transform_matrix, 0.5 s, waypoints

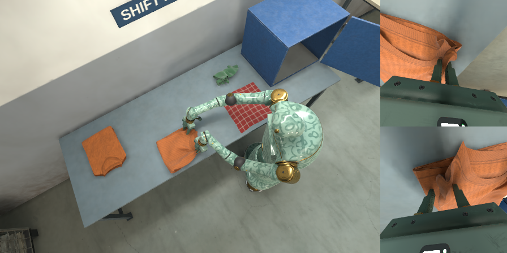R 732 -120 33, 31 33 -89, -57 81 10, 44. L 637 39 28, 35 23 -91, -55 84 0, 10. Base. Camera 495 468 1547, 12 -38 -92, -99 -6 -11
right matrix: -0.758 -0.572 0.313 0.732 -0.478 0.814 0.330 -0.120 -0.444 0.100 -0.890 0.033; gripper: 0.044
left matrix: -0.758 -0.547 0.354 0.637 -0.496 0.837 0.231 0.039 -0.423 0.000 -0.906 0.028; gripper: 0.010
base: 0.000 0.000 0.000

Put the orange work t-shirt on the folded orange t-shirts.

right matrix: -0.759 -0.570 0.313 0.739 -0.476 0.815 0.331 -0.132 -0.444 0.103 -0.890 0.034; gripper: 0.072
left matrix: -0.759 -0.548 0.352 0.638 -0.497 0.836 0.232 0.040 -0.422 0.001 -0.907 0.026; gripper: 0.006
